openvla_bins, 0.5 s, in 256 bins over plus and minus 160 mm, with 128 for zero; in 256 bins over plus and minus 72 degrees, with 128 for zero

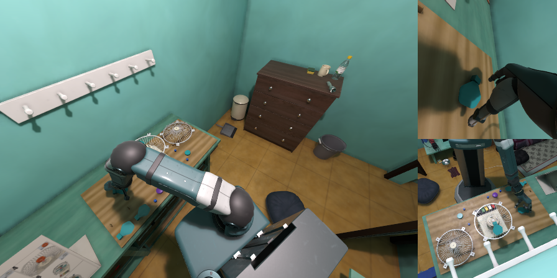R -541 282 840, -12 28 95, -99 9 -15, 67, tips 15 -9 124, 15 102 125, 7 44 74. Base. Camera 1666, 0 -64 -77

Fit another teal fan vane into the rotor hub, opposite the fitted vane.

127 135 128 141 116 122 179 128 128 128 128 128 128 128 128 128 128 128 128
